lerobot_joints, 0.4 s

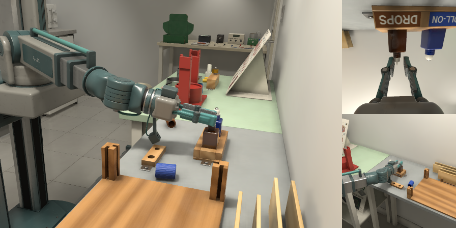R joints 30 85 37 53 79 -37 95, 748 -240 101, 97 13 -18, -13 99 0, 23. Torso joints 553. Camera 833 -937 345, -24 91 -33, 96 27 4
{"j1.pos": 29.5, "j2.pos": 84.7, "j3.pos": 37.2, "j4.pos": 52.7, "j5.pos": 79.3, "j6.pos": -37.2, "j7.pos": 95.4, "grip.pos": 24, "t1.pos": 553.3}

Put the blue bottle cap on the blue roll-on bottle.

{"j1.pos": 29.8, "j2.pos": 85.3, "j3.pos": 36.7, "j4.pos": 52.3, "j5.pos": 77.2, "j6.pos": -38.1, "j7.pos": 95.5, "grip.pos": 34, "t1.pos": 553.8}
